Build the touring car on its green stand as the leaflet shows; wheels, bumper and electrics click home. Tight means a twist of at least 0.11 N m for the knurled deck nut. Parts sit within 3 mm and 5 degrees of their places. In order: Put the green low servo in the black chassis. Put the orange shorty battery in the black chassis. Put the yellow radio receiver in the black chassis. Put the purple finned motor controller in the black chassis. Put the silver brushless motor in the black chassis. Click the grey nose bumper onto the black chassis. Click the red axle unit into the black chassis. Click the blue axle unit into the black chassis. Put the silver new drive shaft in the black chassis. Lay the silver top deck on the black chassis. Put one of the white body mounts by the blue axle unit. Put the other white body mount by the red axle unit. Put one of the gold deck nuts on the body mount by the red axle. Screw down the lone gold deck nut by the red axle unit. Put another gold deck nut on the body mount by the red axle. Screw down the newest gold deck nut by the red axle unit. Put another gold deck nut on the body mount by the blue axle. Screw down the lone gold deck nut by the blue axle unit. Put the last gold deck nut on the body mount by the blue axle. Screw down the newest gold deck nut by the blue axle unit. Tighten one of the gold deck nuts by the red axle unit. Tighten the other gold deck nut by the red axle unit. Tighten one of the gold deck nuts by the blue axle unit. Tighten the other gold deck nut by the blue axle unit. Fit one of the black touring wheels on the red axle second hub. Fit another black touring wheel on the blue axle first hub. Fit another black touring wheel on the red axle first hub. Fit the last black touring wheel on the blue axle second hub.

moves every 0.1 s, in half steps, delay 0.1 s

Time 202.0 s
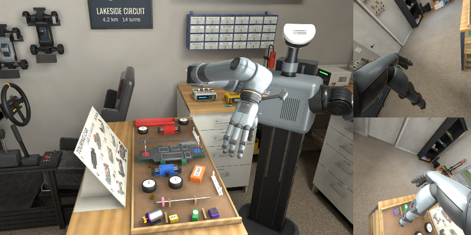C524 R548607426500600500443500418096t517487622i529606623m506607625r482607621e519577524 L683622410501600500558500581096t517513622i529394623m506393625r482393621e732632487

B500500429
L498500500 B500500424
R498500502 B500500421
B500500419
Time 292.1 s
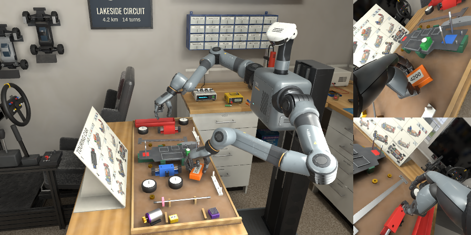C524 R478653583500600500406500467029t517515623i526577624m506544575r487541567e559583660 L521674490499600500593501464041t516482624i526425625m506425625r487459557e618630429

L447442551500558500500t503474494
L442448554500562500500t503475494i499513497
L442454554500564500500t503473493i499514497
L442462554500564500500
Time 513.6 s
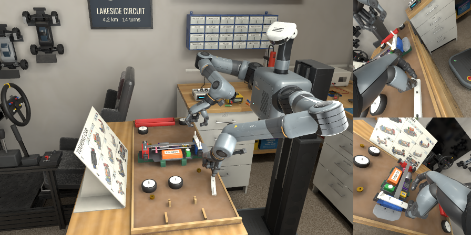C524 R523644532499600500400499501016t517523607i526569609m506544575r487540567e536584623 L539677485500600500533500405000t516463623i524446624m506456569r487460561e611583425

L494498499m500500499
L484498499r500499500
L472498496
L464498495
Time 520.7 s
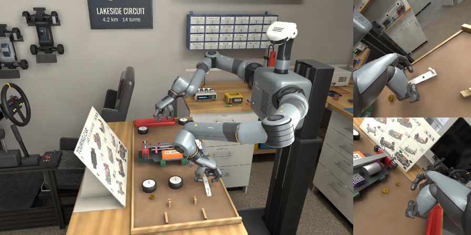C524 R480653569500600500406500467016t517523607i526569609m506544575r487540567e552587654 L531679470500600500402500478020t518480608i526431609m506456575r487460566e579599434

L502504500t500499499i500502499
L502504500t500497499i499505498m500500498r500500498
L500504500t500499500i500501500m500500501r500500501
L500504500t500496500i500502500m500500499r500500499
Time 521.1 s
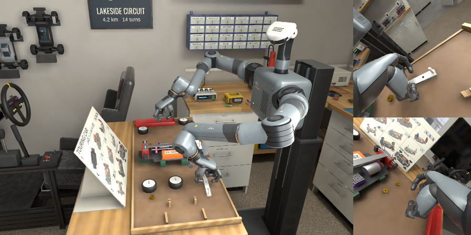C524 R480653569500600500406500467016t517523607i526569609m506544575r487540567e552587654 L531680470500600500402500478016t518477607i526434608m506456574r487460566e579599434

L500504500t500500501i500497501m500500501r500500501
hold
L502504500
L502504500
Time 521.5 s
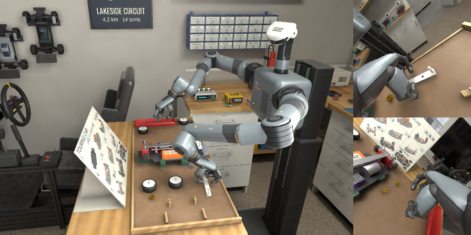C524 R480653569500600500406500467016t517523607i526569609m506544575r487540567e552587654 L531681471500600500402500478016t517476608i526432609m506456575r487460566e579600434

L500504500
L500506500
L500516500
L500526500
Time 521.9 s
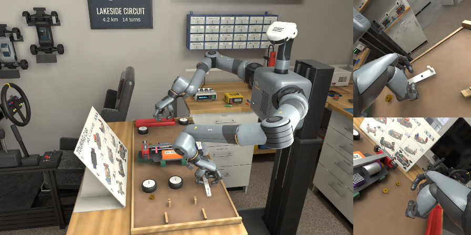C524 R480653569500600500406500467016t517523607i526569609m506544575r487540567e552587654 L531682471500600500402500478016t517476608i526431609m506456575r487460566e579600435

L500520500
hold
hold
Lt500497500i500502500
Lt500495500i500504500
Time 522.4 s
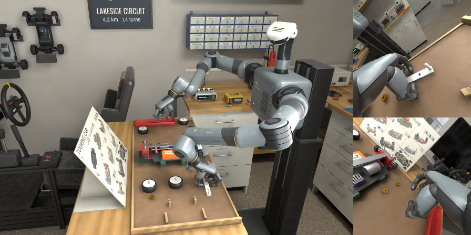C524 R480653569500600500406500467016t517523607i526569609m506544575r487540567e552587654 L531685471500600500402500478016t518476608i526431609m506456575r487460566e578602435

Li500504500
Li500504500
Li500504500
Lt500499500i500504500
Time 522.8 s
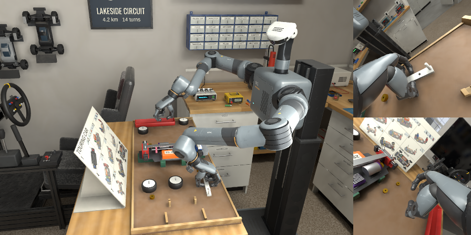C524 R480653569500600500406500467016t517523607i526569609m506544575r487540567e552587654 L531685471500600500402500478009t518472607i526436608m506456575r487460566e578602435

Lt500498500i500504500
Lt500497500i500504500
Lt500499500i500500501
Lt500499499i500501499
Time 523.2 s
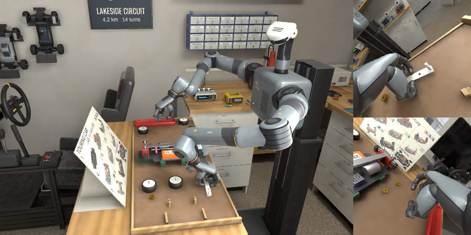C524 R480653569500600500406500467016t517523607i526569609m506544575r487540567e552587654 L531685471500600500402500478006t518470607i525440609m506456575r487460566e578602435

Lt500496498i500504498m500500497r500500497
Lt501494498i500506497
Lm500500497r500500497
Lt501493498i499507497m500500497r500500497
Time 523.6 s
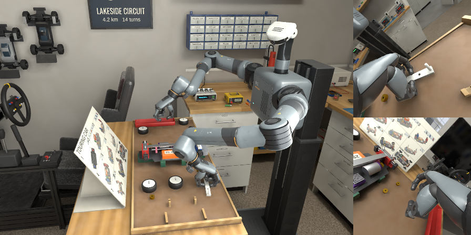C524 R480653569500600500406500467016t517523607i526569609m506544575r487540567e552587654 L531685471500600500402500478005t517470607i525440608m506456572r487460564e578602435

Lm500500497r500500497
Lm500500497
Lm500500497r500500497
L500498500
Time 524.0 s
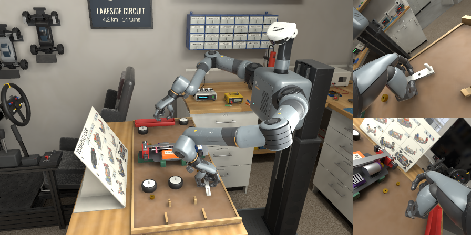C524 R480653569500600500406500467016t517523607i526569609m506544575r487540567e552587654 L531685471500600500402500478005t517469607i525440608m506456569r487460561e578602435

L500488500m500500497r500499497
L498476502498496500500
L488470508498482500500m500500497
L476470516500468500500m500499498r500499499
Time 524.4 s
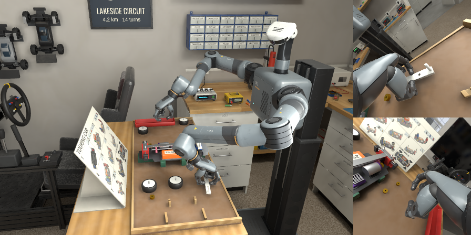C524 R480653569500600500406500467016t517523607i526569609m506544575r487540567e552587654 L531682471500600499403500475004t517469607i525440609m506456566r487459558e578601435

L465472523502456500500
L460476527500448500500e491490504
L460478529500446500500
L460478529500446500500
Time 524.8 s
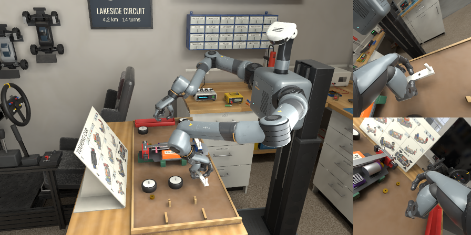C524 R480653569500600500406500467016t517523607i526569609m506544575r487540567e552588654 L523677476500600499417499444005t517469607i525440609m506455564r487458557e577599436

L460480527502444500500
L460482527502444502500
L460482527502446502500
L460482527500446500500e500490498
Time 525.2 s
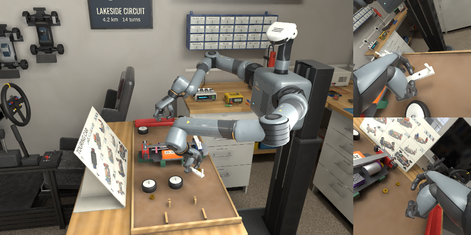C524 R480653569500600500406500467016t517523607i526569609m506544575r487540567e552588654 L514672482500600499447499415005t517469607i525440609m506455564r487458557e577599436

L460484529500444500500e502486498
L460484529500444502500e505484497
L462484529502446502500
L460484527502446502500
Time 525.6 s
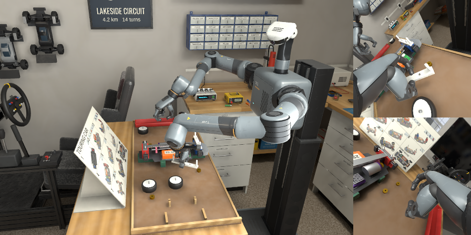C524 R480653569500600500406500467016t517523607i526569609m506544575r487540567e552587654 L505669488500600498485498401005t517469607i525440609m506455564r487458557e577596436

L460484527500446502500
L460486529500444502500
L460486529500444502500
L460486529500446502500e495478505
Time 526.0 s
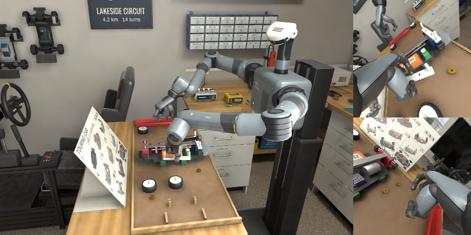C524 R480653569500600500406500467016t517523607i526569609m506544575r487540567e552587654 L496666494500600499526499404005t517469607i525440609m506455564r487458557e577594435

L462486529500446502500e488474510
L460486529500446502500
L460488529500446502500
L462488529500444502500
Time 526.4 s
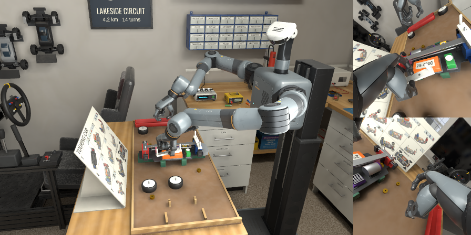C524 R480653569500600500406500467016t517523607i526569609m506544575r487540567e552587654 L487663500501600499562498422005t517469607i525440609m506455564r487458557e575589437

L462488529500444502500
L460488529500446502500
L460488529500446502500
L460488529498444502500
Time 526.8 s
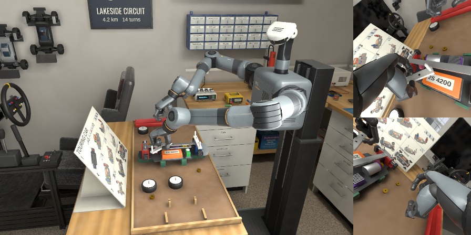C524 R480653569500600500406500467016t517523607i526569609m506544575r487540567e552587654 L479660506501600499588499453005t517469607i525440608m506455564r487458557e570588441

L460490529498444502500
L460492529498444502500
L458492528498444502500e454506554
L458494528498446502500
